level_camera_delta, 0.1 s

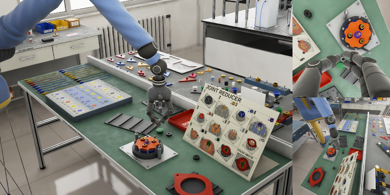R 22 773 1447, -2 100 0, -100 -2 1, 4, tips 0 -13 176, 15 13 177, -15 14 178. Base. Camera 905, -2 41 91, 100 6 0

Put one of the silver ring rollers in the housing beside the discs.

R491499448500498501497t500502499i500498500m500499499
